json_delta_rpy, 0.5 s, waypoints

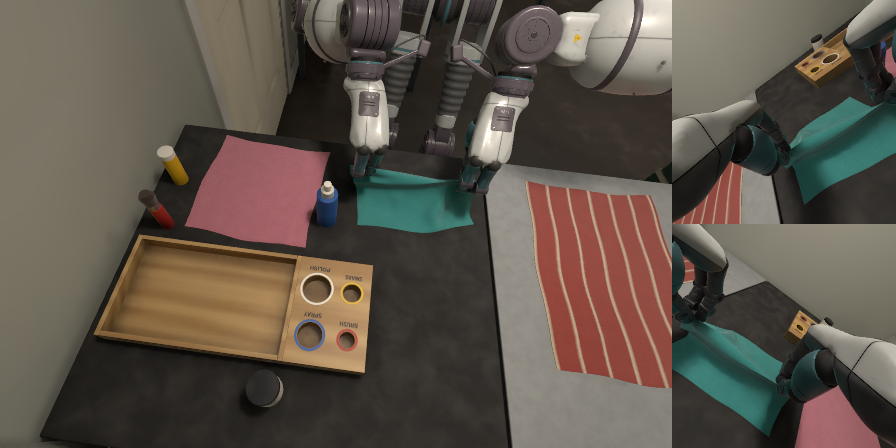R 521 -122 77, 2 1 -100, 99 16 2, 0, tips 19 49 153, 28 62 154, 5 60 154. L 503 75 78, 1 1 -100, -100 -6 -1, 0, tips 22 -59 151, 30 -76 154, 6 -64 152. Base. Camera 970 -109 625, -49 -7 -87, -21 98 4

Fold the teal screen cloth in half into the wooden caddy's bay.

{"right": {"position": {"x": 0.1, "y": -3.1, "z": 0.0}, "rotation": {"roll": 0.0, "pitch": 0.1, "yaw": 0.0}, "thumb": {"thumb_x": 5.7, "thumb_y": 28.5, "thumb_z": -11.4}, "index": {"index_x": 1.2, "index_y": -19.3, "index_z": -8.6}, "middle": {"middle_x": 1.3, "middle_y": -7.9, "middle_z": -4.4}}, "left": {"position": {"x": -0.3, "y": 3.1, "z": -0.3}, "rotation": {"roll": -0.7, "pitch": 0.5, "yaw": 0.4}, "thumb": {"thumb_x": 3.4, "thumb_y": -19.5, "thumb_z": -9.3}, "index": {"index_x": 0.0, "index_y": 15.0, "index_z": -5.8}, "middle": {"middle_x": 0.2, "middle_y": 2.6, "middle_z": -1.3}}, "base": {"forward": -0.5, "left": -0.1, "turn_left": 0.0}}
